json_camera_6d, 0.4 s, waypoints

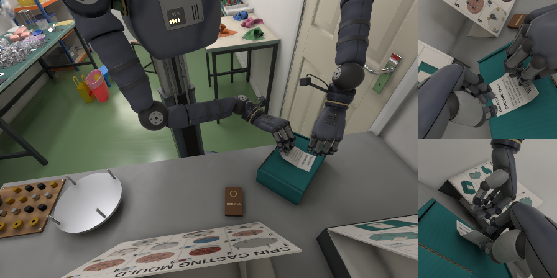R 268 24 684, 46 88 13, 51 -14 -85, 0, tips 15 42 124, 21 52 125, 4 55 124, -12 52 121, -28 51 110. L 335 25 646, 11 66 75, 50 -68 53, 8, tips 15 -36 124, 21 -59 125, 4 -59 125, -13 -59 122, -28 -61 109. Base. Camera 634, -9 -69 -71
{"right": {"position": [0.268, 0.024, 0.684], "rotation": [0.729, -0.459, 0.508, 0.506, -0.138, -0.851], "gripper": 0.000, "thumb": [0.015, 0.042, 0.124], "index": [0.021, 0.052, 0.125], "middle": [0.004, 0.055, 0.124], "ring": [-0.012, 0.052, 0.121], "little": [-0.028, 0.051, 0.110]}, "left": {"position": [0.335, 0.025, 0.646], "rotation": [-0.856, -0.317, 0.408, 0.505, -0.683, 0.527], "gripper": 0.008, "thumb": [0.015, -0.036, 0.124], "index": [0.021, -0.059, 0.125], "middle": [0.004, -0.059, 0.125], "ring": [-0.013, -0.059, 0.122], "little": [-0.028, -0.061, 0.109]}, "base": [0.000, 0.000, 0.000]}

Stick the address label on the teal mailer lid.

{"right": {"position": [0.273, 0.027, 0.680], "rotation": [0.708, -0.458, 0.537, 0.632, 0.073, -0.771], "gripper": 0.000, "thumb": [0.017, 0.051, 0.120], "index": [0.020, 0.044, 0.122], "middle": [0.004, 0.052, 0.123], "ring": [-0.012, 0.052, 0.121], "little": [-0.028, 0.051, 0.110]}, "left": {"position": [0.316, 0.059, 0.644], "rotation": [-0.856, -0.316, 0.410, 0.505, -0.683, 0.528], "gripper": 0.008, "thumb": [0.015, -0.035, 0.125], "index": [0.021, -0.059, 0.125], "middle": [0.004, -0.059, 0.125], "ring": [-0.013, -0.059, 0.122], "little": [-0.028, -0.061, 0.109]}, "base": [0.000, 0.000, 0.000]}
